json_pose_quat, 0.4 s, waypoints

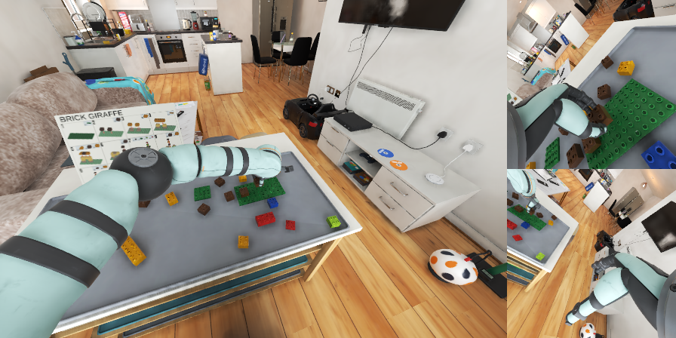R 308 -440 382, 0 0 -100, 100 0 0, 81, tips 13 -10 103, 18 89 104, 3 90 105. L 640 -22 71, 0 0 -100, -95 -31 0, 30, tips 13 -18 105, 18 -60 106, 3 -60 106. Base. Head 0 31. Camera 188 -3 552, 73 0 -68, 0 -100 0
{"right": {"position": [0.308, -0.440, 0.382], "rotation": [0.001, 0.707, 0.707, -0.001], "gripper": 0.081, "thumb": [0.013, -0.010, 0.103], "index": [0.018, 0.089, 0.104], "middle": [0.003, 0.090, 0.105]}, "left": {"position": [0.640, -0.022, 0.071], "rotation": [0.001, 0.809, -0.588, -0.002], "gripper": 0.030, "thumb": [0.013, -0.018, 0.105], "index": [0.018, -0.060, 0.106], "middle": [0.003, -0.060, 0.106]}, "base": [0.000, 0.000, 0.000], "head": [-0.002, 0.549]}

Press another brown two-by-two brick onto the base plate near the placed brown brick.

{"right": {"position": [0.308, -0.438, 0.383], "rotation": [-0.001, 0.707, 0.707, 0.000]}, "left": {"position": [0.640, -0.027, 0.057], "rotation": [0.002, 0.808, -0.589, 0.001], "gripper": 0.027, "thumb": [0.013, -0.020, 0.105], "index": [0.018, -0.059, 0.105], "middle": [0.003, -0.059, 0.105]}}
